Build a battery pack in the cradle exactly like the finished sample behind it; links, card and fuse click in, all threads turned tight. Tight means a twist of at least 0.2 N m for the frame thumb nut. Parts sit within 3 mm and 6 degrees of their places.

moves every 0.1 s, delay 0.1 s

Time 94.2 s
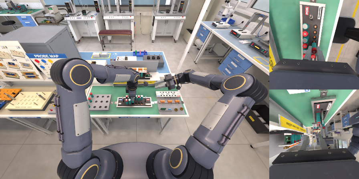C551 R533635370409542500500500400032e592567305 L493654353500600500500500400017e449550305 E500550

L500512499
L499508499
L499505499
L499502499
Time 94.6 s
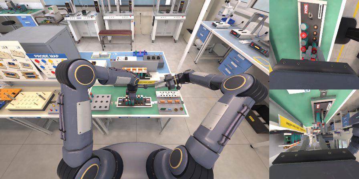C551 R533635370409542500500500400032e592567305 L493660353500600500500500400017e450553308 E500550

hold
L499500499
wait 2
L499501499
L499504499500500500510
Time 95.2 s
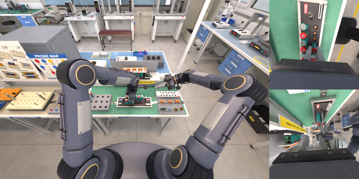C551 R533635370409542500500500400032e592567305 L493660353500600500500500400017e451553308 E500550

L499503499500500500508
hold
hold
hold
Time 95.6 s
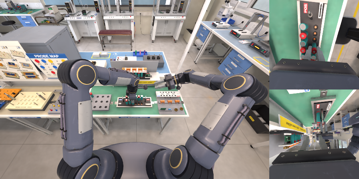C551 R533635370409542500500500400032e592567305 L493661353500600500500500400025e451554308 E500550

hold
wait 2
L498486499
L495473498500500500505
L483466497
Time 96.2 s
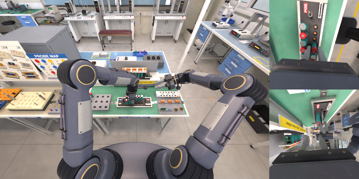C551 R533635370409542500500500400032e592567304 L492658353500600500500500400025e449551306 E500550

L468471495
L453482493
L446493492
L442499492
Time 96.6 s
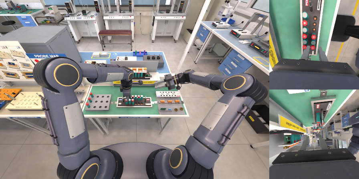C551 R533635370409542500500500400032e592567305 L481649352500600500500500400030e441547300 E500550

L441501493
L442503493e471497486
L442505494e473499487
L441506494e475500488
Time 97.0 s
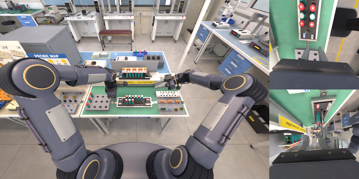C551 R533635370409542500500500400032e592568305 L458649349500600500500500400030e429544292 E500550

L442507495
L443507495
L441508494
L441508495
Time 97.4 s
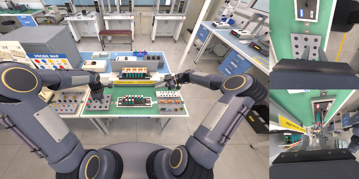C551 R533635370409542500500500400032e592568305 L435652347500600500500500400030e420544288 E500550

L445507495
L452506496
L462505496
L479503497
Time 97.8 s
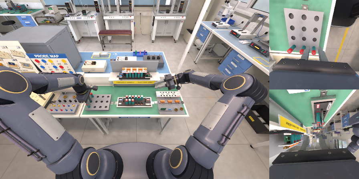C551 R533635370409542500500500400032e592568305 L410655345500600500500500400030e413546285 E500550

L491501498
hold
hold
L501499499
